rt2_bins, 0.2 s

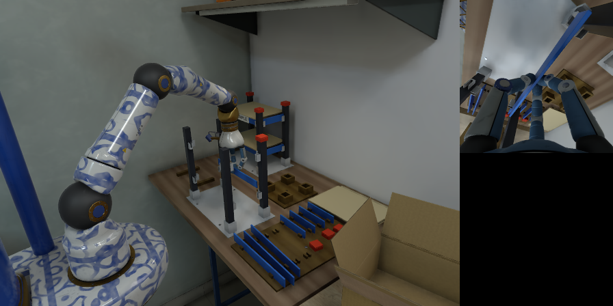R 573 181 128, 1 -7 -100, 100 4 0, 1, tips 0 -10 147, 5 5 146, -6 5 145. Base. Camera 23 -728 649, 47 79 -40, 84 -53 -7

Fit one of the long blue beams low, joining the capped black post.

0 133 125 129 123 127 130 255 128 128 128 128 128 128 128 128 128 128 128 128
